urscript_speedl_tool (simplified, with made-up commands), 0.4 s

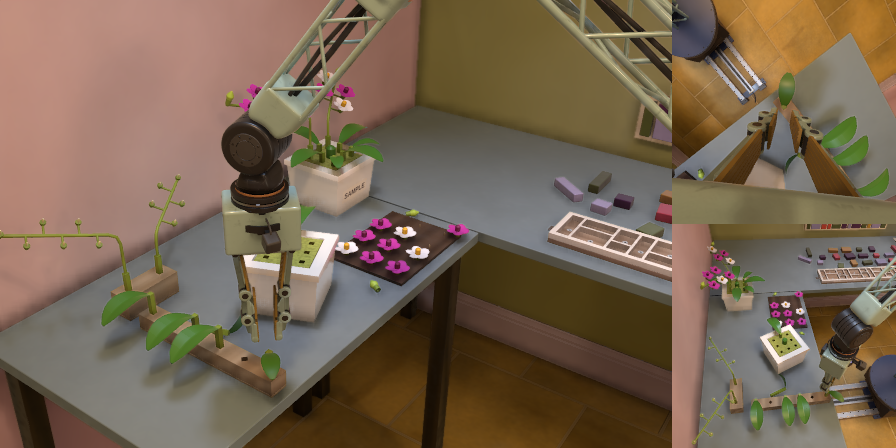R -112 802 1091, 0 100 0, -99 0 -15, 26. Camera 921, 0 49 87, 100 -1 0

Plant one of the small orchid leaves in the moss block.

speedl(in_tool([0.002, -0.002, 0.023, -0.01, -0.04, -0.01]), a=5)
rq_move(217)
